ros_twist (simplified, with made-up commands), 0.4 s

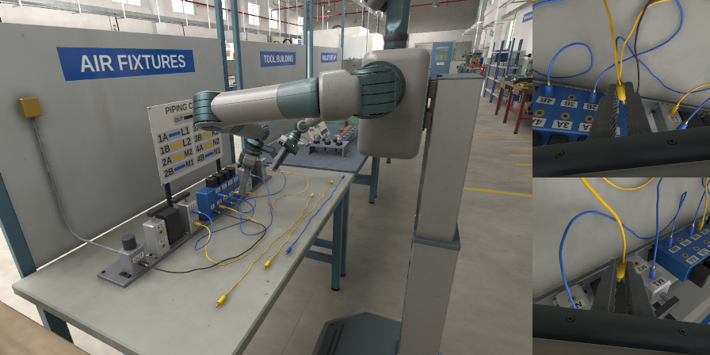R 617 -311 943, 40 51 -76, 18 77 61, 13. L 599 32 959, 30 13 -95, -40 92 1, 13. Base. Camera -47 1017 1448, 44 -83 -35, -89 -45 -5

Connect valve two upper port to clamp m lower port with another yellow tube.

right_twist: {linear: {x: 0.058, y: 0.128, z: -0.091}, angular: {x: 0.15, y: -0.13, z: 0.33}}
right_gripper: {position: 0.000}
left_twist: {linear: {x: 0.085, y: -0.056, z: -0.007}, angular: {x: -0.01, y: 0.02, z: -0.68}}
left_gripper: {position: 0.000}
cmd_vel: {linear: {x: 0.000, y: 0.000}, angular: {z: 0.000}}
